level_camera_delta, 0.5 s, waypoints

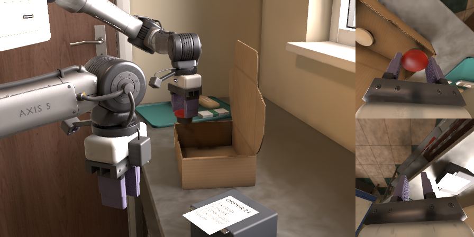R -94 303 568, 0 100 0, 40 0 92, 30. L 13 329 1090, 0 100 0, -50 0 86, 56. Base. Camera 466, -1 31 95, 100 2 0

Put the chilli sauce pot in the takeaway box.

R500500500500500500500 L540512369500546499490 B500500500
